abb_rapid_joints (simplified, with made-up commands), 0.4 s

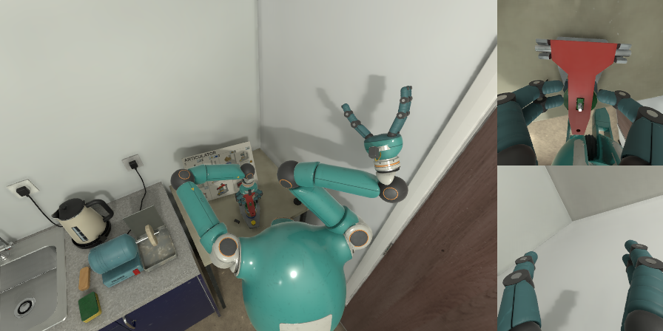R joints 159 -11 42 132 -32 -109 -12, 129 -207 1682, 63 14 77, -56 -61 56, 126, tips 0 -75 146, 12 74 147, -12 74 147. L joints 114 56 -98 114 -78 70 -10, 409 106 959, 1 0 -100, 5 -100 0, 45, tips 0 32 130, 12 -30 131, -12 -30 131. Torso joints 469. Base. Camera -383 168 2045, 69 -6 -72, -14 -99 -5
T_ROB_R: MoveAbsJ [158.7,-10.5,41.7,132.2,-31.7,-108.8,-11.7], v10, fine, tool0;
T_ROB_R: g_MoveTo 126.1;
T_ROB_R: Set_thumb [0.0,-74.9,145.6];
T_ROB_R: Set_index [11.5,73.7,146.7];
T_ROB_R: Set_middle [-11.5,73.7,146.7];
T_ROB_L: MoveAbsJ [114.3,55.9,-97.6,114.1,-77.6,70.0,-9.6], v10, fine, tool0;
T_ROB_L: g_MoveTo 44.9;
T_ROB_L: Set_thumb [0.0,31.8,130.1];
T_ROB_L: Set_index [11.5,-30.5,131.2];
T_ROB_L: Set_middle [-11.5,-30.1,131.1];
Set_torso [468.9];
Set_base [0.0,0.0,0.0];

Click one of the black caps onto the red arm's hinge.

T_ROB_R: Set_index [11.5,73.6,146.8];
T_ROB_R: Set_middle [-11.5,73.6,146.8];
T_ROB_L: MoveAbsJ [114.9,56.4,-97.2,114.3,-76.8,70.7,-9.4], v10, fine, tool0;
T_ROB_L: g_MoveTo 40.9;
T_ROB_L: Set_thumb [0.0,27.9,129.1];
T_ROB_L: Set_index [11.5,-26.8,130.3];
T_ROB_L: Set_middle [-11.5,-26.7,130.1];
